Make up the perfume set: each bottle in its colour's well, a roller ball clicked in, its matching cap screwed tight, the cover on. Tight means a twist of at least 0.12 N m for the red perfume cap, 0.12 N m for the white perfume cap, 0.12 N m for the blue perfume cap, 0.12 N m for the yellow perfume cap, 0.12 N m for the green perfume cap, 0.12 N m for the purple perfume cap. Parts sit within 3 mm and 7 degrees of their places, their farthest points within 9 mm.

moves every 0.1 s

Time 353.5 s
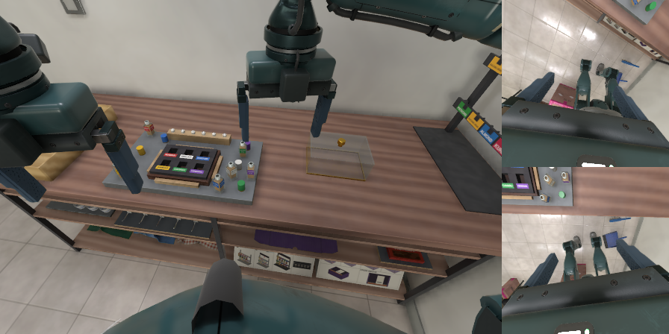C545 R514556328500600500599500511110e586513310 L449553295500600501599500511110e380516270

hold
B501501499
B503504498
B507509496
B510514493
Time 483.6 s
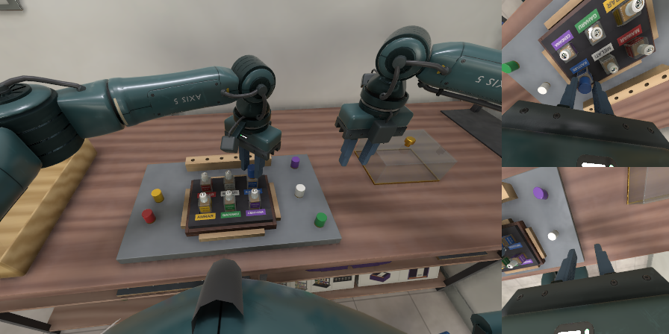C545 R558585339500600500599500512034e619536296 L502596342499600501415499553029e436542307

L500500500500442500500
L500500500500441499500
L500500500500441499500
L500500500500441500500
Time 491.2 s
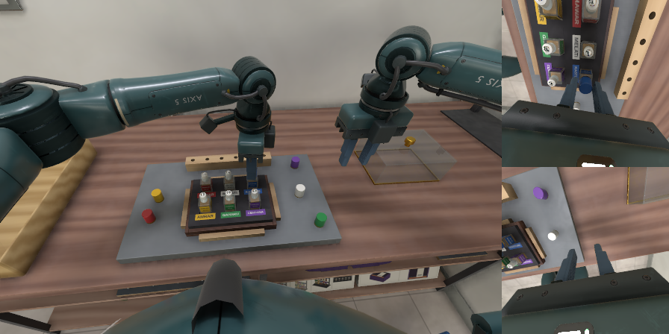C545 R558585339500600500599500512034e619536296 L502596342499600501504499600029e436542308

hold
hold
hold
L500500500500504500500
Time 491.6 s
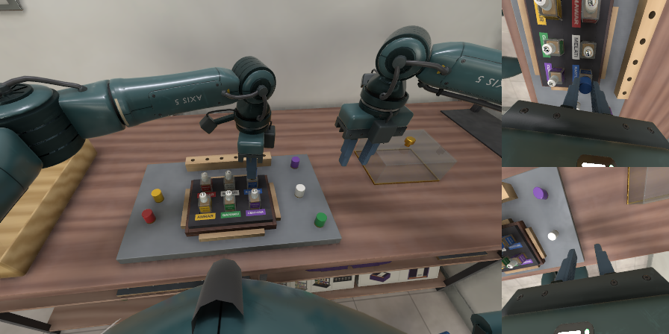C545 R558585339500600500599500512034e619536296 L502596342499600501504500600022e436542308

L500501500500522500494
L500502500500543500500
L500502500500554500500
L500502500500557500500
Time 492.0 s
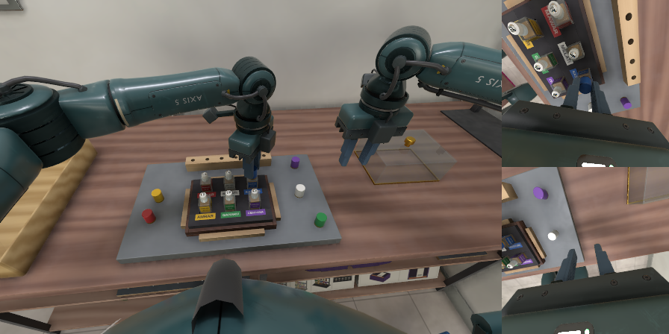C545 R558585339500600500599500512034e619536296 L502596343499600501552500585022e436542308

L500502500500557500500
L500502500500556500500
L500502500500550500500
L500502500500542500500
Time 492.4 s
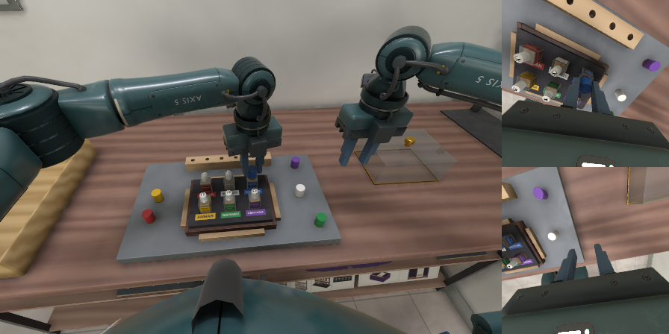C545 R558585339500600500599500512034e619536296 L502597343499600501597500525022e436542308

L500502499500532500500
L499502499500523500500
L499502499500513500500
hold
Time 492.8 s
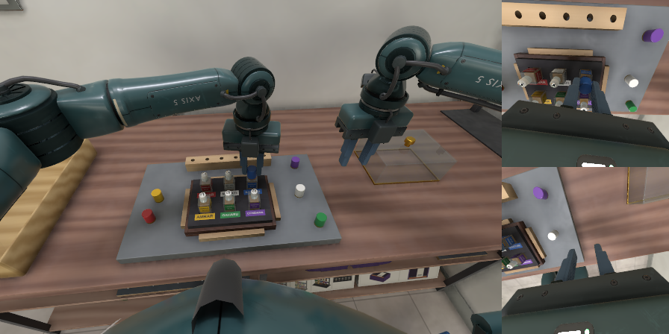C545 R558585339500600500599500512034e619536296 L502597343500600501600500492022e436542308

L500502500
hold
L500500500500500500500
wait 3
L500500500500501500512
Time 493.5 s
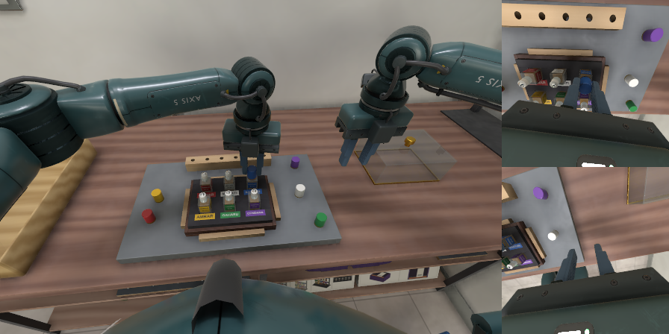C545 R558585339500600500599500512034e619536296 L502597343500600501600500492022e436542307

hold
hold
hold
L500499500500499500500
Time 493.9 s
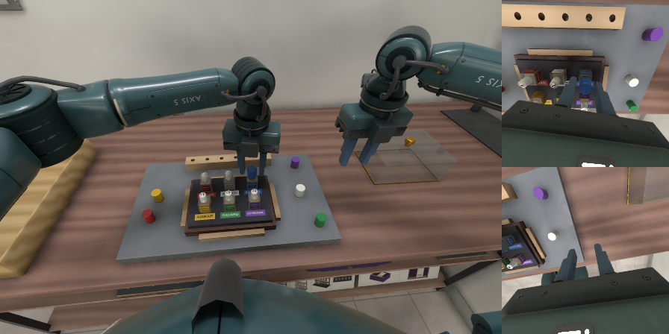C545 R558585339500600500599500512034e619536296 L502597343500600501600500491034e436542307

L499491500500492500500
L498480500500482500500
L488473499500470500500
L475472498500460500500
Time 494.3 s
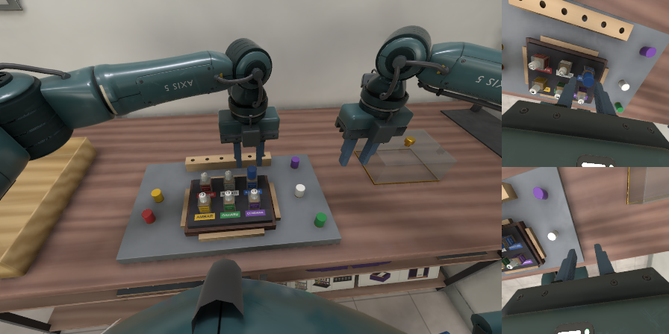C545 R558585339500600500599500512034e619536296 L499588342500600501597500522034e434538307

L460481497500454500500
L451492495499451500500
L446499495499450500500
L445501495500449500500
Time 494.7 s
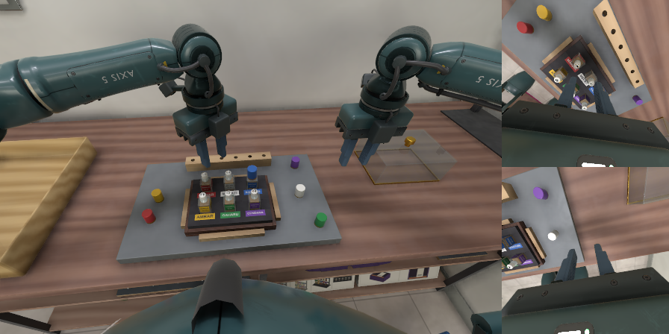C545 R558585339500600500599500512034e619536296 L479585340499600501560500580034e418536302

L445501495500449500500
L445500495500449500500
L446501495500449500500
L447502496500450500500
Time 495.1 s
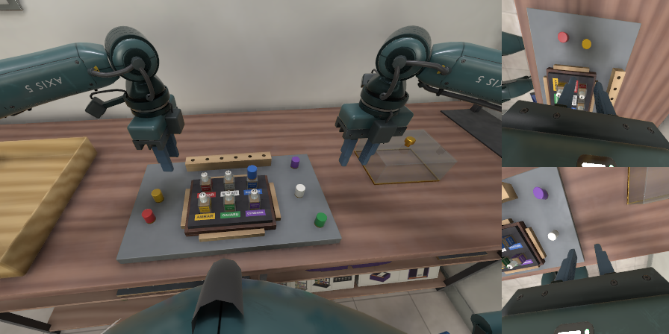C545 R558585339500600500599500512034e619536296 L456585337499600501491499600034e400536292

L456515496500452499500
L469530497500453499500
L482539498499458500500e489514490
L491538500499464500500e496511496
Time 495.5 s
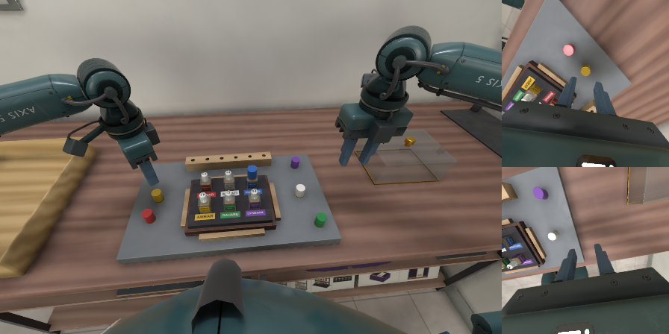C545 R558585339500600500599500512034e619536296 L444597336500600501434499575034e391541284

L497531500500473500500
L499525500500482500500
L500515500500491500500
hold
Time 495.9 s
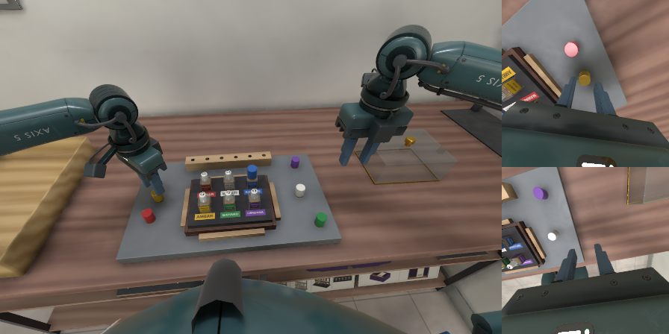C545 R555580337500600500599500510034e615532293 L440601336500600501419499559034e386540284

hold
hold
L501507498
L501513497
L500515497
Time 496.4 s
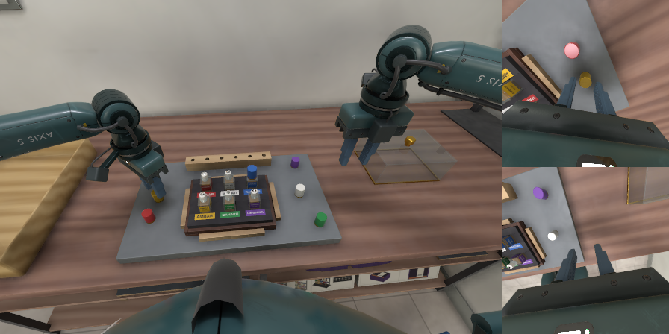C545 R555580337500600500599500510034e615532293 L441604335500600501420499560034e386541284

L499512499
L500507500
hold
hold
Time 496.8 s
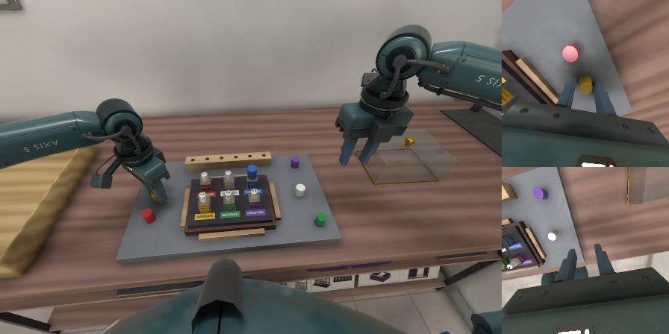C545 R555580337500600500599500510034e615532293 L441607335500600501420499560034e386543284

hold
L500500500500500500466
hold
hold
hold
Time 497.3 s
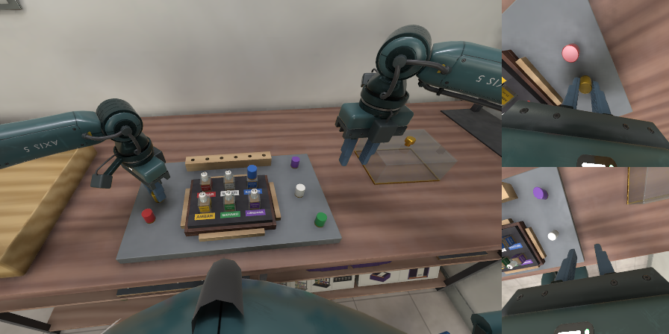C545 R555580337500600500599500510034e615532293 L441607335500600501420499560022e386543284

hold
hold
L500494500500497500500
L500483500500491500500
L500471500500480500500
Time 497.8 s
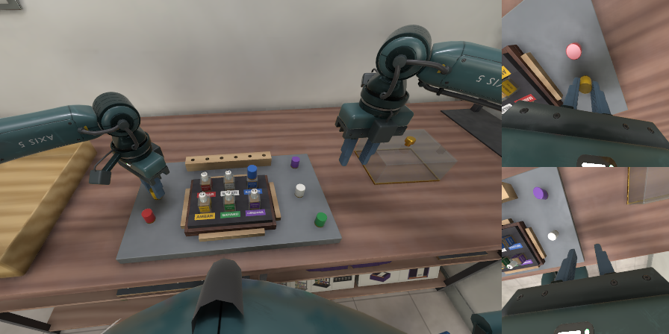C545 R555580337500600500599500510034e615532293 L441603335500600501415499552021e386542284

L501465500500466500500
L503462499500456500500
L506462498500452500500
L513466495500451500500
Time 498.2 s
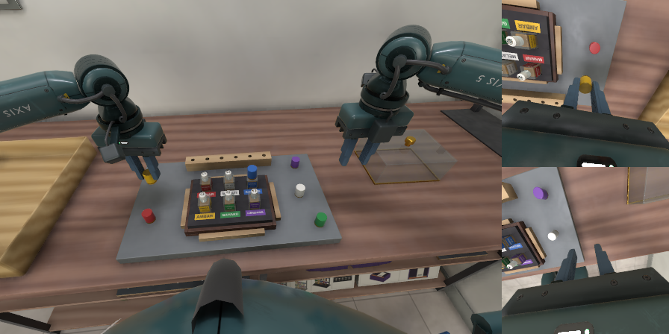C545 R555580337500600500599500510034e615532293 L442587334500600501400500493021e386536284

L521473492500451500500e510484509
L528483490500451500500
L533492488500451500500
L537499486499451499500
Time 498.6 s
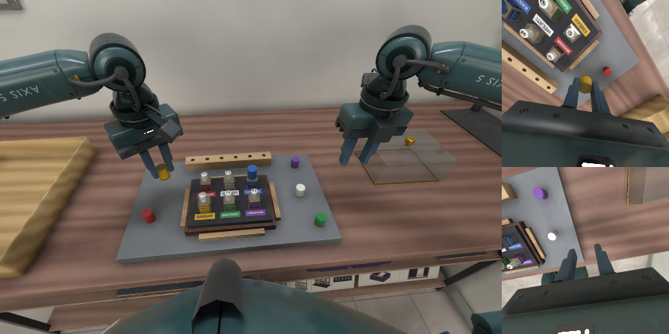C545 R555580337500600500599500510034e615532293 L455581330499600501428500431021e391531288

L538500486500451499500
L536501487500453499500
L533502488500455500500
L527506490500463499500
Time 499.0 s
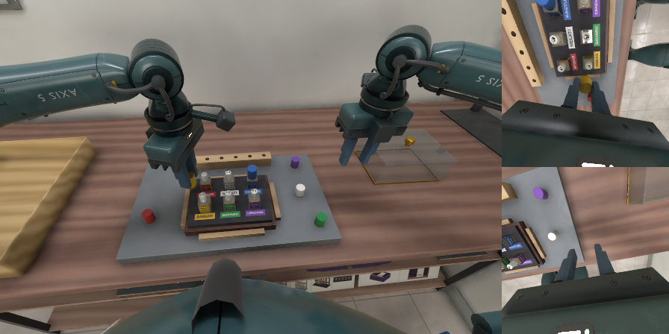C545 R555580337500600500599500510034e615532293 L469582325499600501485501401021e400530295

L519511493500476499500
L510511496500488499500
L504506498500495500500
hold
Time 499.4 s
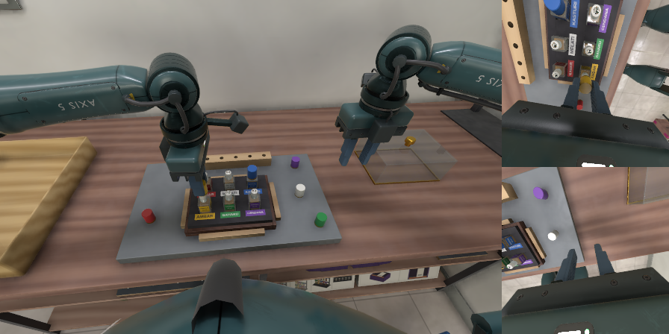C545 R555580337500600500599500510034e615532293 L473585323499600501502501400021e403532297

L499501500
hold
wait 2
L500501501
L499503501
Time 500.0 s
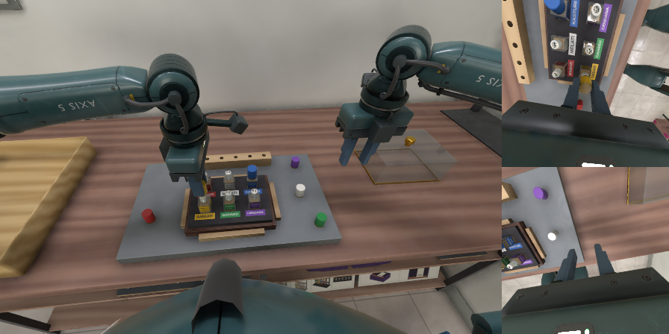C545 R555580337500600500599500510034e615532293 L473585323499600501502501400021e403532297

L499505501
L499505500
L500505500
L500506500
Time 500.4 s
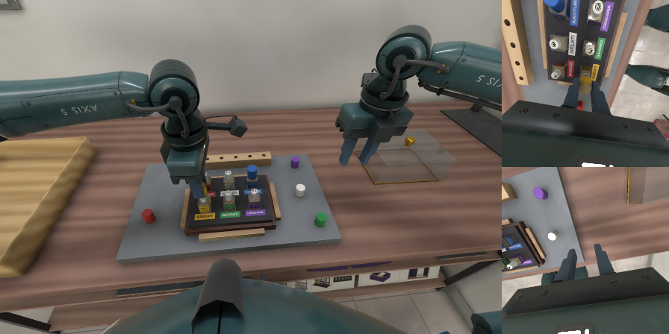C545 R555580337500600500599500510034e615532293 L473587323499600501502501400021e403533297

L500506500
L500506500
L500506500
L500506500
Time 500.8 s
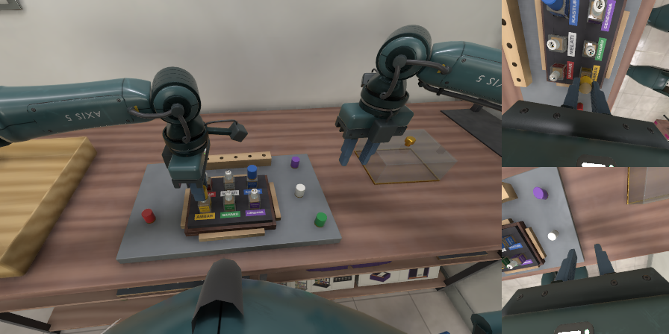C545 R555580337500600500599500510034e615532293 L473590323499600501502501400021e403534297

L500506500
hold
hold
L500506500499523500500
L500506500499545501500e499501500
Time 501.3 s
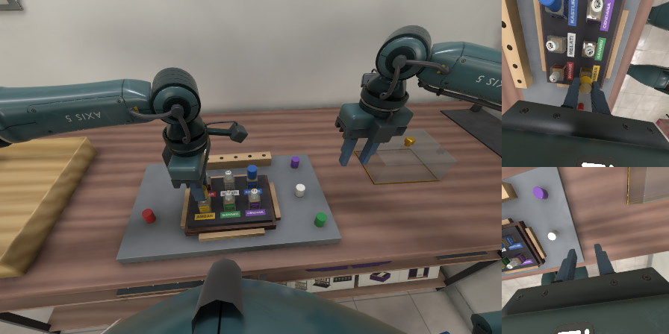C545 R558585339500600500599500512034e619536296 L476595324499600501493501400021e407539297

L500503501500557500500e500499500
L500502500500554500500
L500502500500535500500
hold
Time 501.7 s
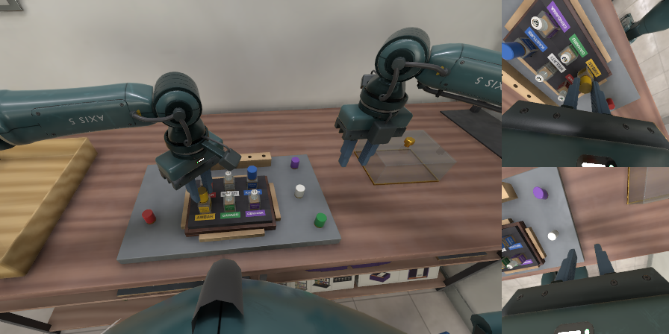C545 R558585339500600500599500512034e619536296 L476596325499600501431500428021e407539297

hold
L500502500500500500500
L500502500500504500500
L500502500500523500500
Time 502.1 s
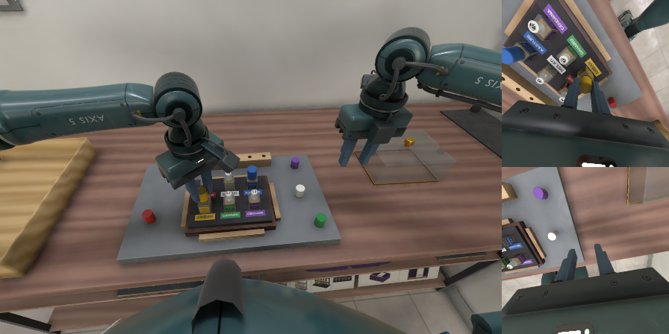C545 R558585339500600500599500512034e619536296 L476596325499600501428500431021e407539297

L500501500500544500500
L499501500500556500500
L499501500500558500500
L500501500500558500500
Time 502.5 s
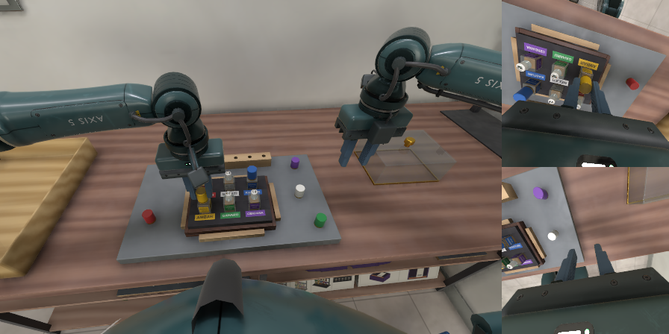C545 R558585339500600500599500512034e619536296 L476596324500600501400500494021e407540297

L500501500500559501500
L500501500500559501500e500497500
L500501500500559500500
L499501501500558500500
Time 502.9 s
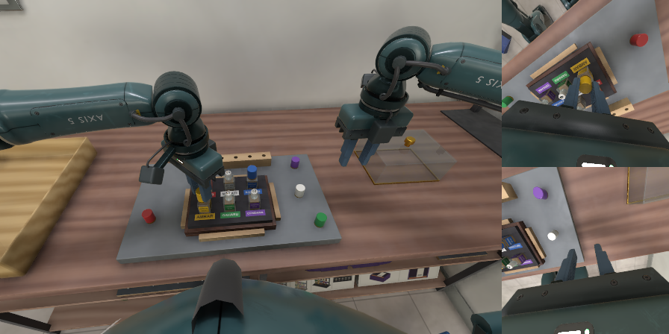C545 R558585339500600500599500512034e619536296 L476595324500600501429499570021e407539297

L499501501500559501500
L500501501500559501500
L500501501500559501500
L499501501500558500500
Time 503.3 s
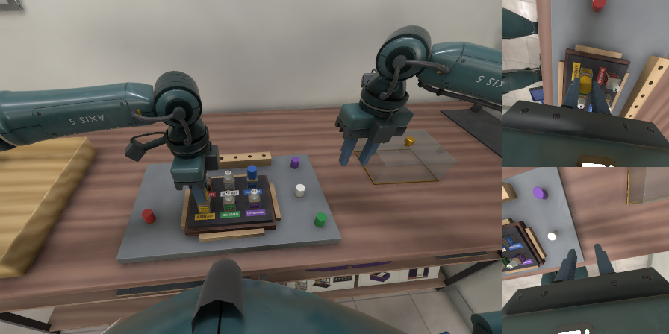C545 R558585339500600500599500512034e619536296 L476595324499600500504500600021e407540297

L499501501501558500500
L499501501501558500500e501497500
L500501501501559501500
L500501501501559501500
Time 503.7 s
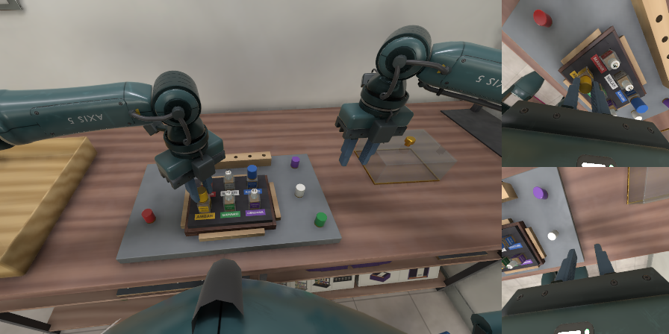C545 R555580337500600500599500510034e615532293 L473591323500600500578500563021e403535297

L500501501501559500500
L500501501500559500500
L500501501500559500500
L500501501501558500500
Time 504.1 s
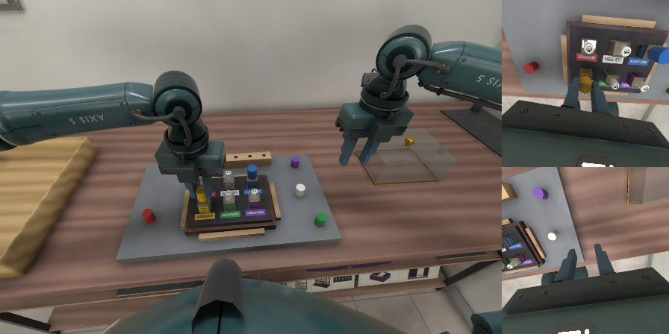C545 R555580337500600500599500510034e615532293 L473591323499600500599501484021e403536297

L500501501501558500500
L500501501501558500500e500499500
L500501501500555500500
L500501501501536500500
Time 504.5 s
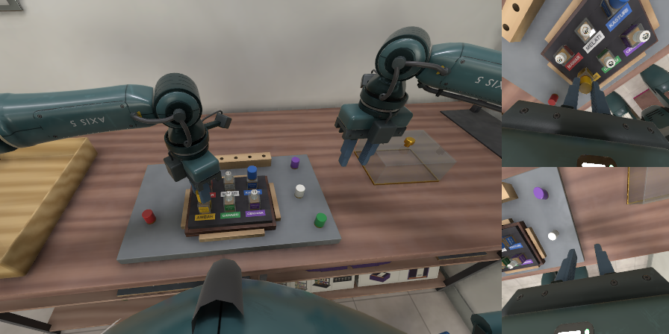C545 R558585339500600500599500512034e619536296 L476596324499600500558501418021e407541297

L500501501501514500500
hold
L500501501500500500500
hold
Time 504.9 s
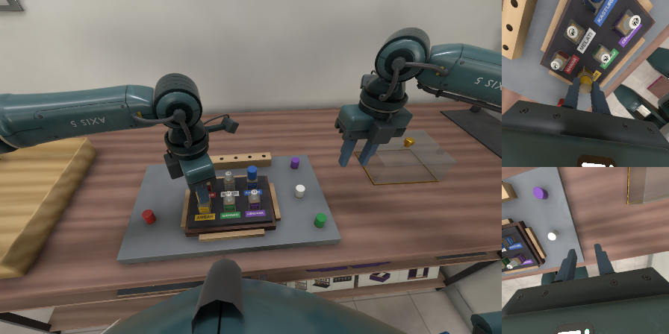C545 R558585339500600500599500512034e619536296 L476596324499600500547501412021e407541297

hold
L500500500500500500500
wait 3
L500500500500500500510
L500500500500500500508
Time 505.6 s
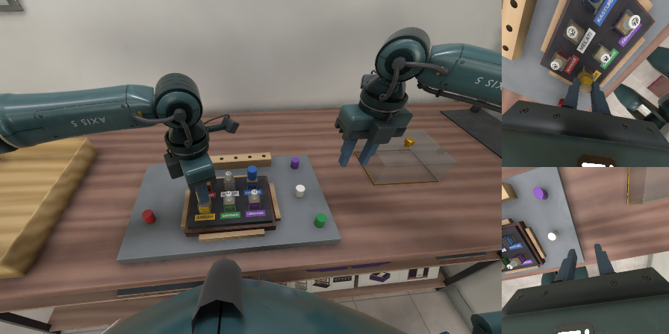C545 R558585339500600500599500512034e619536296 L476596324499600500546501411024e407541297

hold
hold
L500500500500498500500
L500500501501480500500
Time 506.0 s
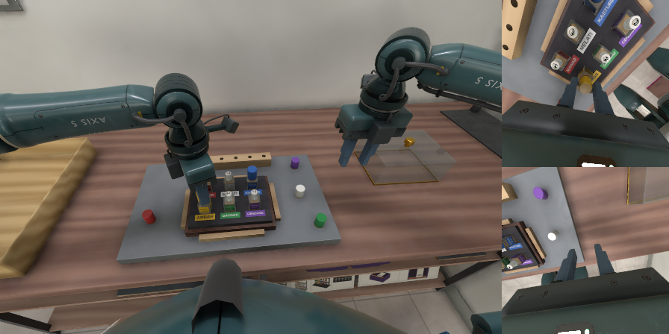C545 R558585339500600500599500512034e619536296 L476596324499600500549501413029e407541297

L500499501501458500500
L500499500500445499500
L500500500500442499500
L500501500500441500500
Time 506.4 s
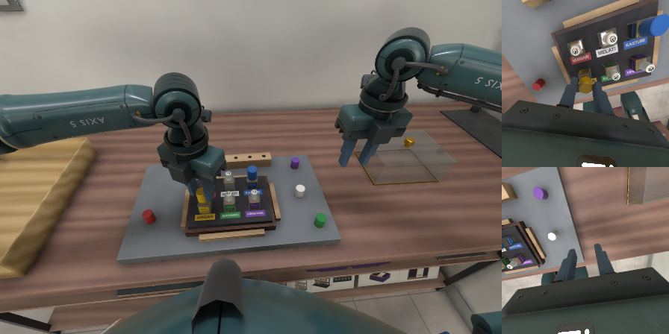C545 R558585339500600500599500512034e619536296 L476596325499600501596501471029e407541297

L500500500500442500500
L500500500500442500500
L500500500500441500500e500498501
L500500500500441500500
